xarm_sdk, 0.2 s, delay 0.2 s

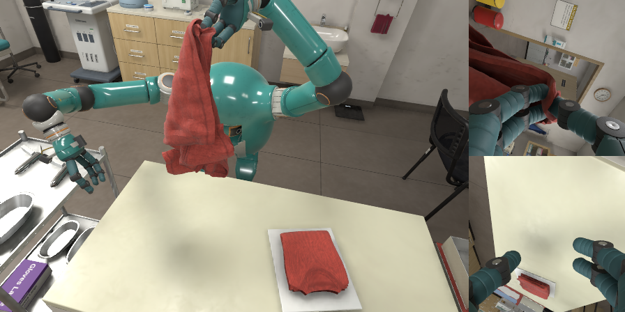R 603 -256 962, 20 53 -82, -86 -31 -41, 53, tips 0 -35 146, 12 34 147, -12 34 147. L 549 63 1394, 95 -26 -14, 20 21 96, 0, tips 0 7 143, 12 -6 144, -12 -5 144. Base. Camera 1054 224 1545, -75 -14 -64, -22 97 5
right.set_servo_cartesian([602.7, -256.1, 961.9, -153.7, 23.2, -59.4])
right.set_gripper_position(355)
right.move_thumb(0.0, -35.4, 145.7)
right.move_index(11.5, 34.3, 147.0)
right.move_middle(-11.5, 34.4, 146.9)
left.set_servo_cartesian([548.7, 63.5, 1394.4, 98.4, 14.4, 76.6])
left.set_gripper_position(0)
left.move_thumb(0.0, 6.7, 142.8)
left.move_index(11.5, -5.8, 144.5)
left.move_middle(-11.5, -5.5, 144.1)
base.move(0.0, 0.0, 0.0)

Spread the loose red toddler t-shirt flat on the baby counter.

right.set_servo_cartesian([602.7, -255.8, 961.6, -153.8, 23.2, -59.4])
right.set_gripper_position(360)
right.move_thumb(0.0, -35.3, 145.8)
right.move_index(11.5, 34.1, 147.0)
right.move_middle(-11.5, 34.2, 147.0)
left.set_servo_cartesian([548.6, 63.7, 1387.2, 97.9, 14.7, 76.4])
left.move_thumb(0.0, -15.1, 129.7)
left.move_index(11.5, 12.0, 135.5)
left.move_middle(-11.5, 10.1, 136.6)
